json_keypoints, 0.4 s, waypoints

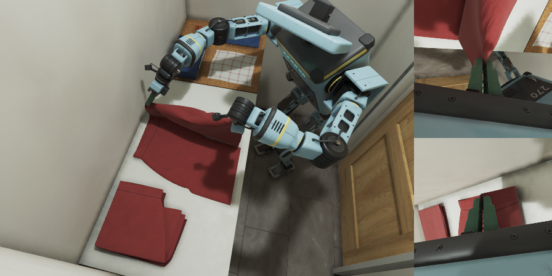R 815 -150 143, 64 10 -76, -50 -71 -51, 4. L 518 157 220, -25 -34 -90, -53 -73 43, 4. Base. Camera 871 646 1059, -21 -48 -85, -92 39 0
{"right": {"points": [738.6, -162.3, 235.2, 821.0, -141.7, 149.6, 809.0, -158.8, 137.4]}, "left": {"points": [547.9, 198.0, 329.0, 511.2, 147.9, 225.6, 524.0, 165.8, 215.2]}, "base": [0.0, 0.0, 0.000]}

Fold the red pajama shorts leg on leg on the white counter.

{"right": {"points": [731.5, -172.2, 235.7, 812.6, -153.9, 148.5, 802.6, -168.1, 138.5]}, "left": {"points": [540.6, 188.7, 328.7, 505.6, 140.3, 224.1, 516.2, 155.0, 215.7]}, "base": [6.3, 8.7, 0.000]}
